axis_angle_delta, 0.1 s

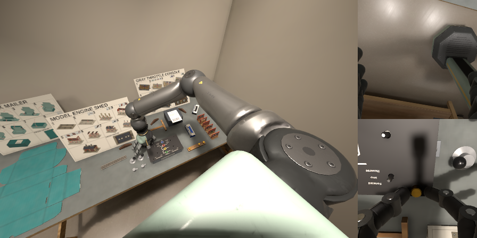R 539 -96 58, 0 -1 -100, 6 100 -1, 17, tips 0 -19 145, 23 89 140, 0 16 147, -23 90 139. L 318 484 383, 0 0 -100, 0 -100 0, 126, tips 0 76 145, 23 -74 147, 0 -74 147, -23 -74 147. Base. Head -34 49. Camera 119 -42 741, 54 -37 -75, -57 -82 0

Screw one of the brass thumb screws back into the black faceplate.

right position: 0.1 0.0 0.0; rotation: 0.00 0.00 1.00 28.5; gripper: 1.5; thumb: 0.0 0.1 0.0; index: 0.0 1.4 -1.1; middle: 0.0 -0.2 0.0; ring: 0.0 1.2 -1.0
left position: 0.0 0.0 0.0
base: 0.0 0.0 0.0
